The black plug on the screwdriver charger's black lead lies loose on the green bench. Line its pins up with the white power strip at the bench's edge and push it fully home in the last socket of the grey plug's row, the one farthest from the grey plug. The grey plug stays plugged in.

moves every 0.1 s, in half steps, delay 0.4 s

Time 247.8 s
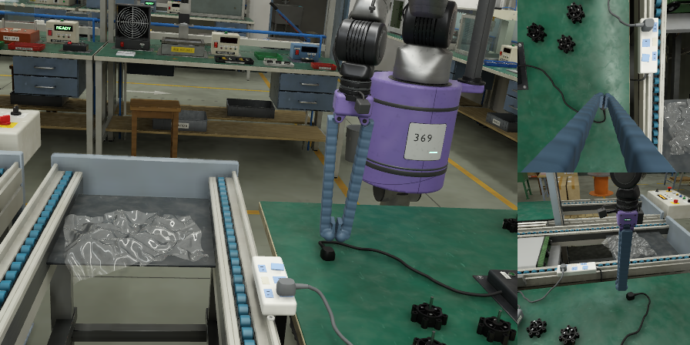C519 R552637549500600501400500506000e582445608

R501496510500494500516
R500498523500486500540
R499500537500480500540
R500504549500474500531
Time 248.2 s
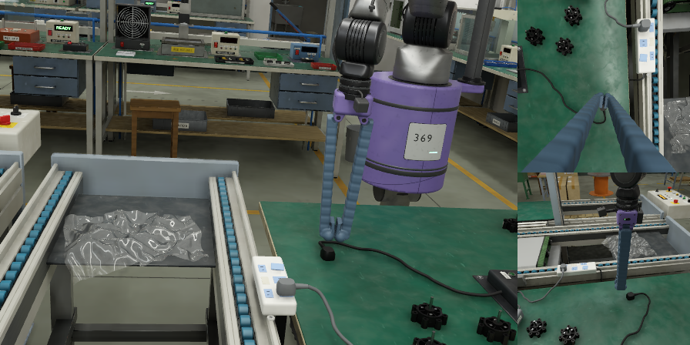C519 R552637549500600500400499507000e582445608

R500512548500472500500
R501518537500472498500
R501516520501478498500
R500512508502484500500
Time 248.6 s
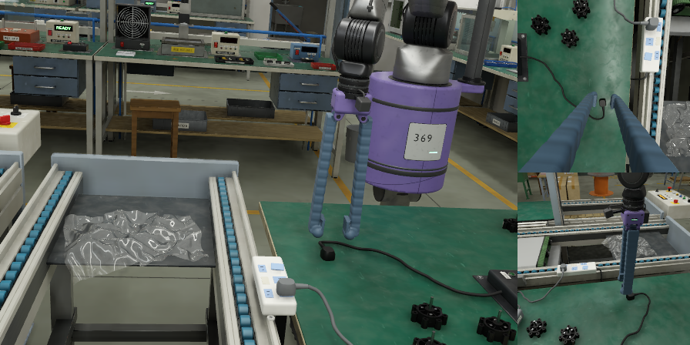C519 R552637555499600500400499495051e582443610

hold
hold
R499498502500500500500
hold
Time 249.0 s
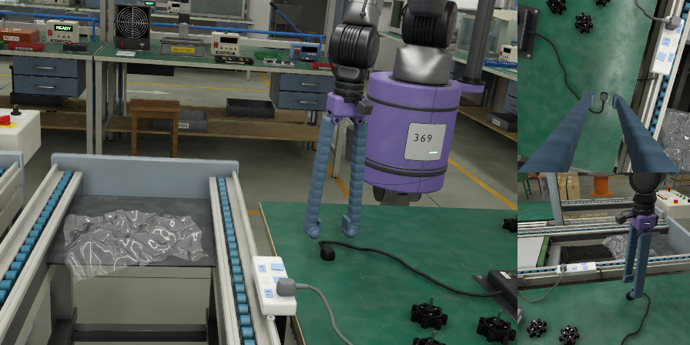C519 R552641561500600500403500476062e579443612

hold
hold
hold
R500494502
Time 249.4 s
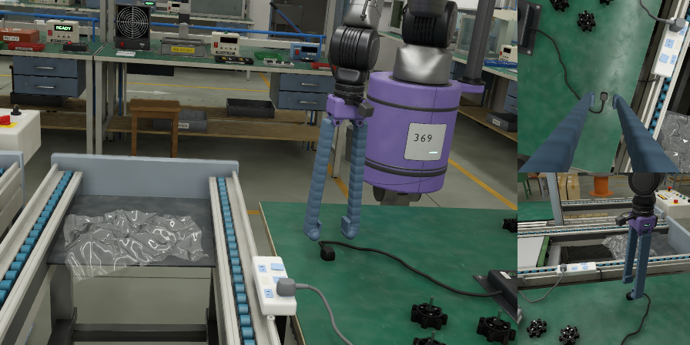C519 R552642561500600500403500474062e579443611

hold
hold
hold
R498508500500500500496
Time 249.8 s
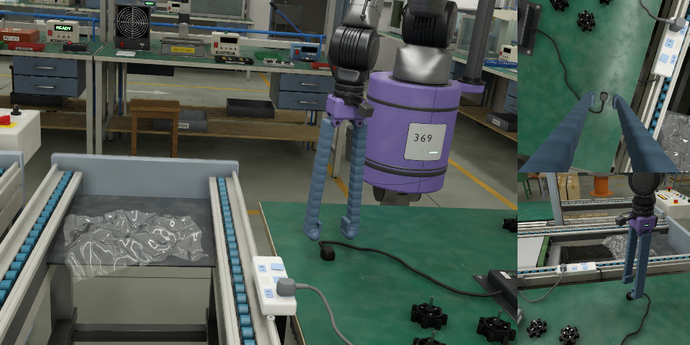C519 R552642561500600500403500475062e579443611

R498522500500500500490
R500532500
R500534500500500500496
R500528500
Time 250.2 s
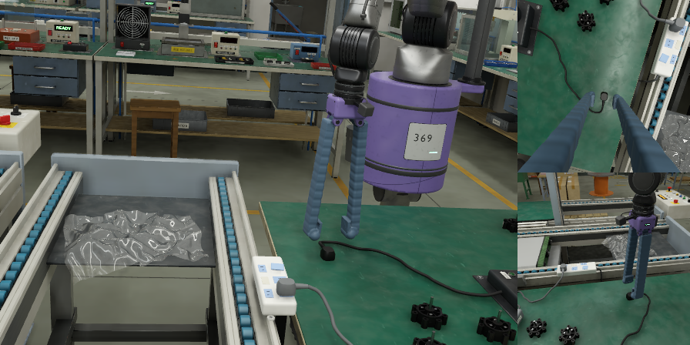C519 R552642561500600500403500475062e579443611

R498524500
R500514500
R500508502
hold
